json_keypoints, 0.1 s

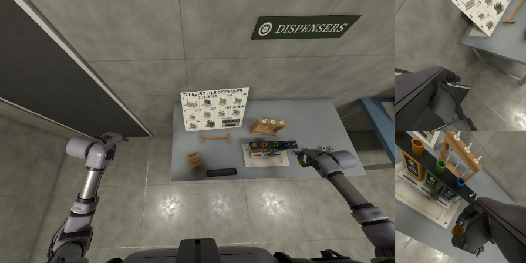R 307 -609 147, -39 -10 -92, 92 -11 -38, 23, tips 15 28 124, 22 65 126, 5 65 125, -12 43 56, -28 40 51. L 394 404 240, -22 22 -95, -92 26 28, 96, tips 15 12 123, 26 -105 124, 5 -106 125, -16 -106 122, -40 -102 103. Base. Camera 216 -2 916, 36 -1 -93, -3 -100 0
{"right": {"points": [353.8, -596.8, 256.7, 287.6, -606.3, 154.8, 326.7, -610.8, 138.7], "thumb": [14.7, 27.6, 123.9], "index": [22.1, 65.4, 125.5], "middle": [5.0, 64.9, 124.9], "ring": [-11.8, 42.8, 55.7], "little": [-27.7, 39.8, 50.7]}, "left": {"points": [420.4, 377.3, 353.8, 340.1, 419.3, 256.0, 447.4, 389.0, 223.7], "thumb": [15.0, 12.0, 123.1], "index": [25.9, -105.4, 124.4], "middle": [5.0, -106.2, 125.3], "ring": [-16.1, -106.4, 121.7], "little": [-39.7, -102.0, 103.2]}, "base": [0.0, 0.0, 0.000]}

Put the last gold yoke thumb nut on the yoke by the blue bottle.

{"right": {"points": [382.1, -601.7, 277.5, 335.4, -614.5, 166.8, 360.6, -608.6, 158.8], "thumb": [15.7, 42.1, 120.4], "index": [21.1, 56.9, 123.5], "middle": [5.0, 59.4, 122.9], "ring": [-11.6, 42.8, 55.7], "little": [-27.3, 39.1, 51.3]}, "left": {"points": [420.3, 377.2, 353.9, 340.0, 419.1, 256.2, 447.2, 388.8, 223.9]}, "base": [-0.1, -0.1, 0.000]}
